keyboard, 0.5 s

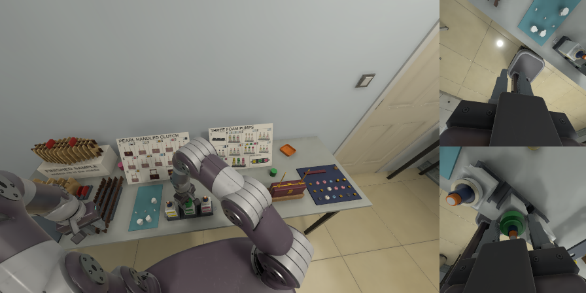R -161 786 357, 0 100 0, 54 0 84, 56. L -438 617 185, 1 100 0, 85 0 53, 22. Base. Camera 917, 0 72 69, 100 0 0

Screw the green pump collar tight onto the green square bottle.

R> s1 q63
